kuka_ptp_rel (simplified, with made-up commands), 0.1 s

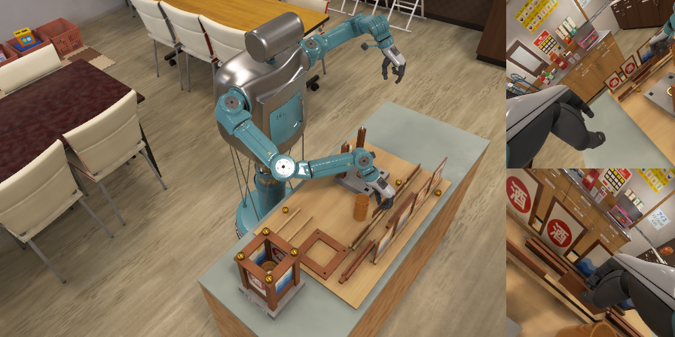R joints 67 7 -64 66 25 -73 54, 631 -36 900, 0 0 -100, 100 0 0, 0, tips 15 39 124, 21 54 125, 5 54 126. L joints 78 86 -41 129 84 -87 42, 401 360 1154, -1 -1 -100, -100 0 1, 20, tips 15 -22 124, 15 -71 125, 6 -43 74. Torso joints 321. Base. Camera 973 -955 2101, -52 45 -73, 73 68 -10

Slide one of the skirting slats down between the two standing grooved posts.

R: PTP_REL {A1 1.44, A2 0.27, A3 0.86, A4 2.76, A5 0.66, A6 -3.15, A7 -0.35}
